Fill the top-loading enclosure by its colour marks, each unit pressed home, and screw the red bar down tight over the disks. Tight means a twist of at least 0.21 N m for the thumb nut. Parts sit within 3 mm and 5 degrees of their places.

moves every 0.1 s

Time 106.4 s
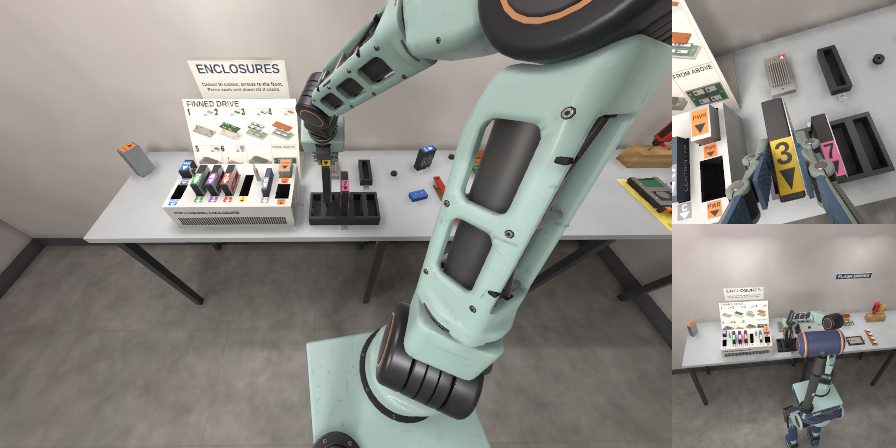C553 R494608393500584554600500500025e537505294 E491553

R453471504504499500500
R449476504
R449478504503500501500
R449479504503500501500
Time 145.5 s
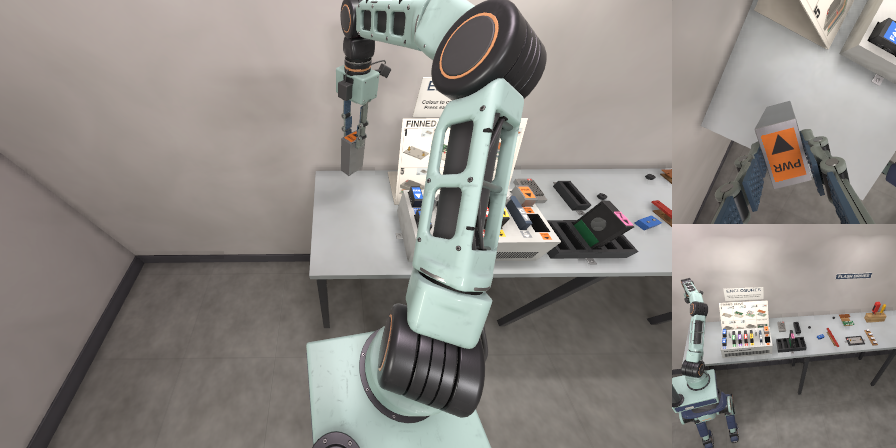C553 R519604410500600501564501423039e547529328 E491553

R548491483500523499500
R550492483500523499500
R549492483500523499500
R549492483500523499500e514489480
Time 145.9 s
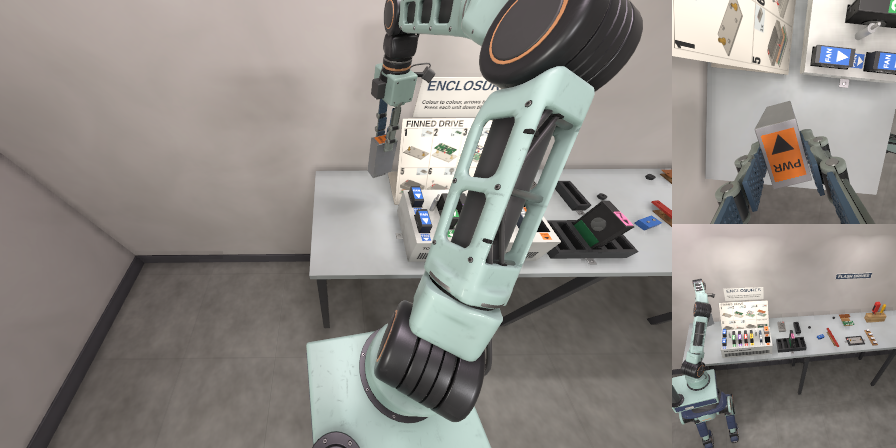C553 R541601403501600501532501405039e554521317 E491553

R548492483499523499500e513491481
R548493483499523498500e510492483
R548492483500522498500
R549492483500523499500
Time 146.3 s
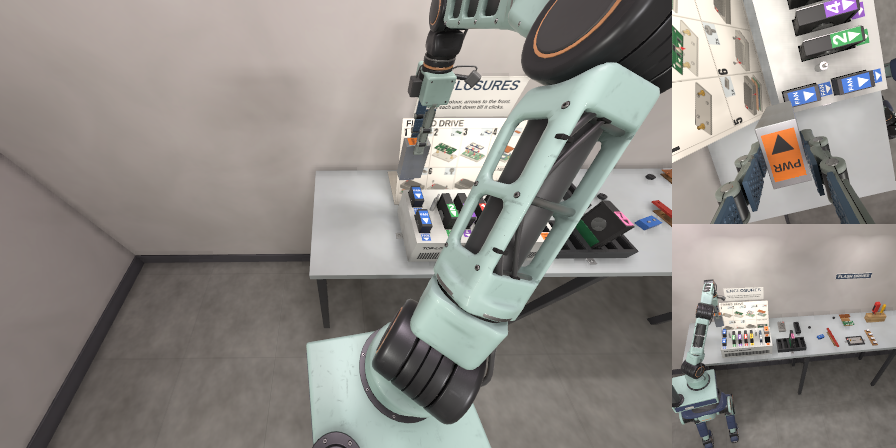C553 R563598395503600500498500400039e559517309 E491553

R549491483500523499500
R548492483499522499500
R548492483499523499500
R549492483500523498500
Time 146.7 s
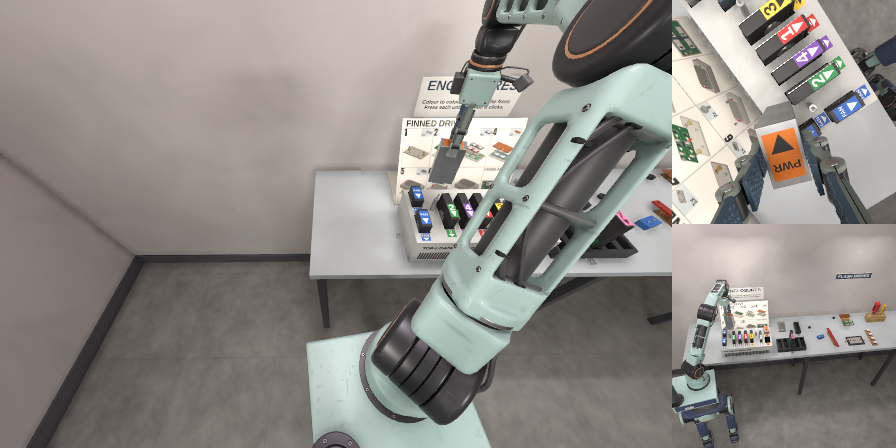C553 R584595388504600498462500407039e563515304 E491553

R548492483500523498500
R548492483499523499500
R550493483499523499500
R549493483499522499500
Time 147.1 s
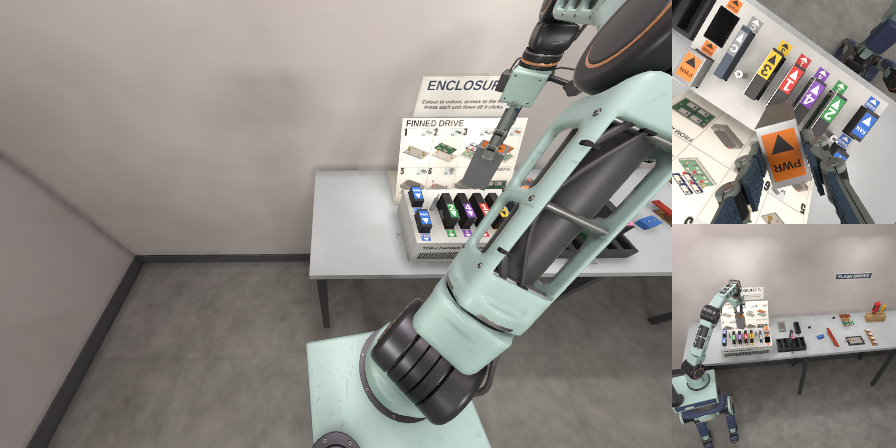C553 R606592380503600496433499426039e568517302 E491553

R547492483499522499500
R548492484500523499500
R549492484500523499500
R549492482499523499500
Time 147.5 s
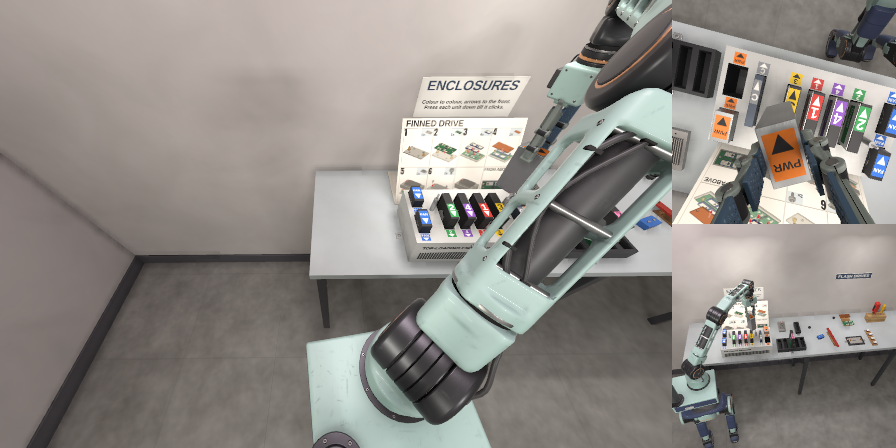C553 R628589373502600494411499454039e576522304 E491553

R547494483499523499500
R548497483499525499500
R547502484499525499500
R541515487499521499500
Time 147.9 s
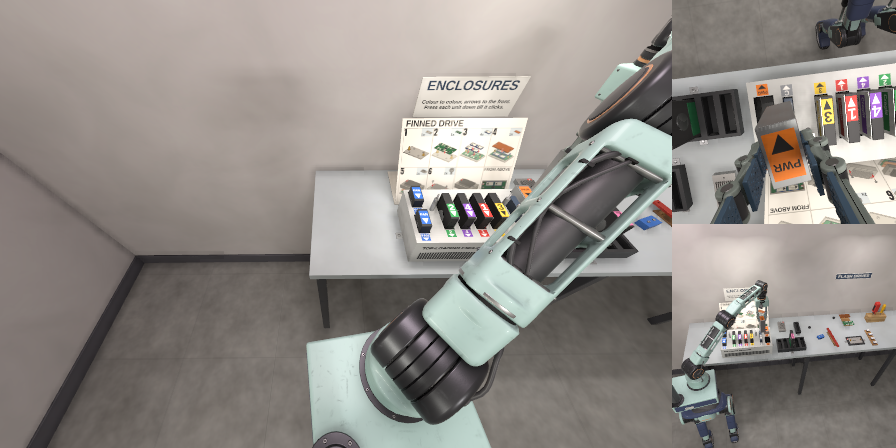C553 R648589366500600492401499489039e586533309 E491553

R532528489499515499500
R520538493499508499500
R510540496500502499500e507502493
R503532499
